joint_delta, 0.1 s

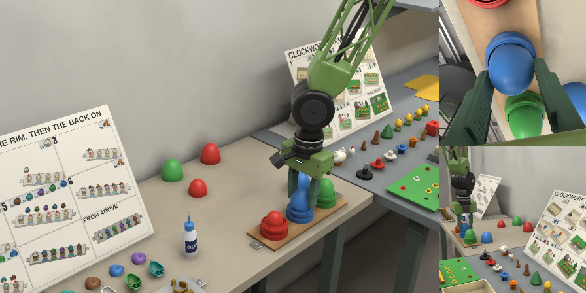R joints -7 31 128 0 21 -51, 663 70 47, 0 0 -100, 84 -54 0, 46. Torso joints 555. Base. Camera 636 1064 699, 19 -86 -47, -97 -22 1

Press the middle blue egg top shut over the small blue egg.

R500500501500499500491 B500500500
